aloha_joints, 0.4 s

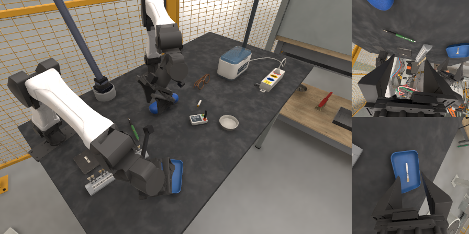R joints 2 33 85 42 64 60, 515 -175 57, 29 45 -84, 72 48 50, 53. L joints 38 27 73 67 53 -64, 349 -20 125, -23 -59 -78, 95 -31 -5, 75. Camera 718 -403 604, -40 57 -72, 82 58 0
[0.670, 0.468, 1.279, 1.164, 0.921, -1.119, 1.00, 0.035, 0.580, 1.488, 0.727, 1.114, 1.046, 0.70]

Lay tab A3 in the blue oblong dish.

[0.670, 0.468, 1.279, 1.164, 0.921, -1.119, 1.00, 0.009, 0.423, 1.457, 0.912, 1.108, 1.021, 1.00]
